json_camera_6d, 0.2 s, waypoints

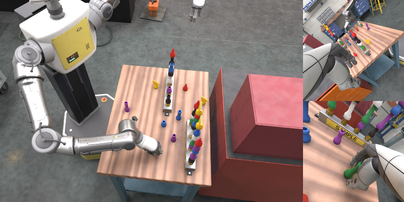R -2 255 1228, 0 55 83, 96 23 -16, 42, tips 14 22 134, 26 80 135, 7 80 135, -11 43 71. L 255 -509 1415, 0 55 83, 29 -80 53, 42, tips 14 -21 134, 26 -80 135, 6 -80 135, -11 -43 71. Base. Camera 1196, 0 -55 -83
{"right": {"position": [-0.002, 0.255, 1.228], "rotation": [0.282, -0.798, 0.532, 0.960, 0.235, -0.156], "gripper": 0.042, "thumb": [0.014, 0.022, 0.134], "index": [0.026, 0.080, 0.135], "middle": [0.007, 0.080, 0.135], "ring": [-0.011, 0.043, 0.071]}, "left": {"position": [0.255, -0.509, 1.415], "rotation": [-0.958, -0.238, 0.157, 0.285, -0.799, 0.529], "gripper": 0.042, "thumb": [0.014, -0.021, 0.134], "index": [0.026, -0.080, 0.135], "middle": [0.006, -0.080, 0.135], "ring": [-0.011, -0.043, 0.071]}, "base": [0.000, 0.000, 0.000]}

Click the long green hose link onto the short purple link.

{"right": {"position": [-0.002, 0.261, 1.237], "rotation": [0.290, -0.800, 0.525, 0.957, 0.243, -0.159], "gripper": 0.033, "thumb": [0.015, 0.027, 0.134], "index": [0.026, 0.075, 0.135], "middle": [0.007, 0.075, 0.135], "ring": [-0.011, 0.043, 0.071]}, "left": {"position": [0.255, -0.509, 1.415], "rotation": [-0.958, -0.241, 0.156, 0.287, -0.800, 0.527], "gripper": 0.041, "thumb": [0.014, -0.021, 0.134], "index": [0.026, -0.080, 0.135], "middle": [0.006, -0.079, 0.136], "ring": [-0.011, -0.043, 0.071]}, "base": [0.000, 0.000, 0.000]}
